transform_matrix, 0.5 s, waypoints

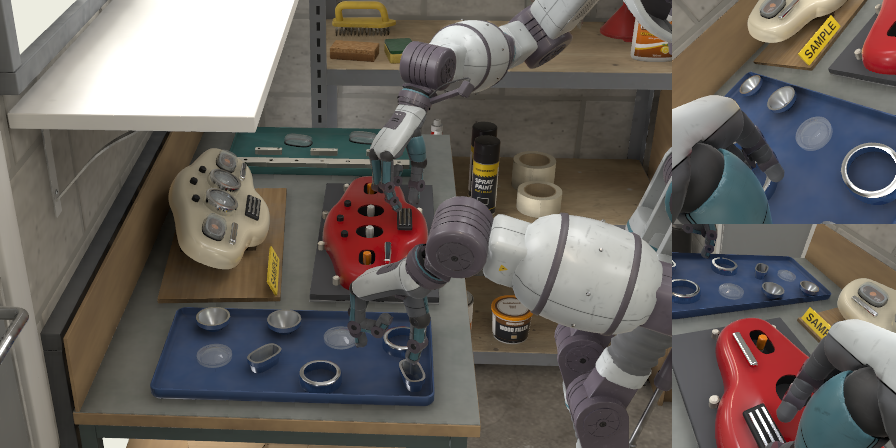R 431 -42 92, -16 16 -97, 76 65 -1, 10, tips 22 36 153, 24 79 154, 9 54 92. L 457 386 68, -1 0 -100, -90 43 1, 41, tips 22 -16 153, 21 -100 155, 8 -54 93. Base. Camera 451 1592 925, 6 -88 -48, -100 -6 -1
right matrix: -0.634 0.758 -0.156 0.431 0.740 0.652 0.162 -0.042 0.224 -0.012 -0.974 0.092; gripper: 0.010; thumb: 0.022 0.036 0.153; index: 0.024 0.079 0.154; middle: 0.009 0.054 0.092
left matrix: -0.427 -0.904 -0.006 0.457 -0.904 0.427 0.001 0.386 0.002 0.005 -1.000 0.068; gripper: 0.041; thumb: 0.022 -0.016 0.153; index: 0.021 -0.100 0.155; middle: 0.008 -0.054 0.093
base: 0.000 0.000 0.000

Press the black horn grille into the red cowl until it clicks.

right matrix: -0.345 0.938 -0.042 0.430 0.932 0.348 0.099 -0.046 0.107 -0.005 -0.994 0.092; thumb: 0.021 0.037 0.153; index: 0.023 0.079 0.155; middle: 0.008 0.054 0.093
left matrix: -0.427 -0.904 -0.006 0.457 -0.904 0.427 0.002 0.386 0.001 0.006 -1.000 0.068; gripper: 0.042; thumb: 0.022 -0.015 0.153; middle: 0.008 -0.054 0.094
